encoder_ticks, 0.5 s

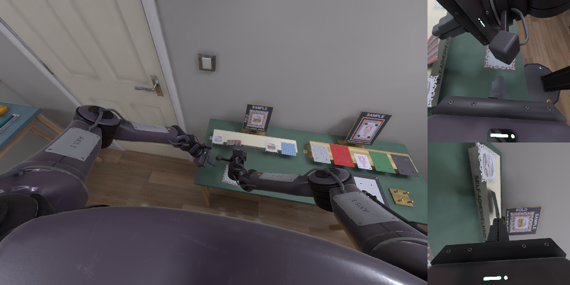R joints 48 12 -119 60 34 -55 -1, 586 -45 97, 90 -3 -43, 43 5 90, 0. L joints 66 29 -122 68 -17 27 41, 463 66 73, -7 -64 -76, -99 12 -1, 0. Torso joints 931. Base. Camera 122 12 828, 53 9 -84, 17 -99 0
2598,2181,691,2733,2440,1423,2034,0,2800,2377,662,2818,1856,2353,2519,0,931,0,0,2048

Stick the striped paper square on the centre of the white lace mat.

2597,2257,617,2969,2589,1269,1978,0,2792,2358,668,2805,1855,2348,2524,0,930,0,0,2048
